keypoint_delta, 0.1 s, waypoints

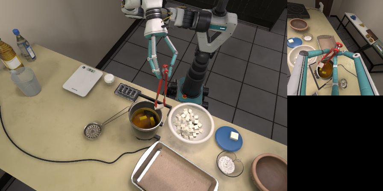R 83 585 498, 15 65 -75, -98 0 -19, 11, tips 0 -27 198, 4 2 198, -4 3 199. Base. Camera 1040, 3 82 57, 100 -3 0

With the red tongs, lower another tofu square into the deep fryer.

R450510507513500503498500498t500515496i481489491m521487489 B500500500
